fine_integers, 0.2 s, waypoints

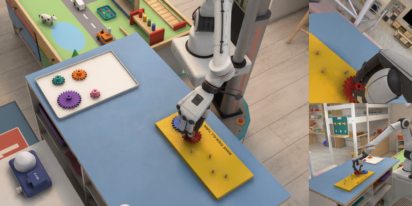R 360 515 77, 1 3 -100, 94 35 2, 13, tips 21 49 176, 34 83 178, 9 84 177, -15 61 79, -31 60 72. Camera 949 1374 1455, -28 -58 -77, -93 37 5
36028,51518,7697,-17899,-25745,-517,1264,2114,4926,17642,3398,8260,17848,878,8379,17750,-1463,6136,7943,-3120,5985,7228

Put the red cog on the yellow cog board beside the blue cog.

35982,51488,6609,-17903,-25743,-522,2,2376,6196,17261,3245,7440,17597,869,7968,17577,-1499,6188,7902,-3053,5975,7228
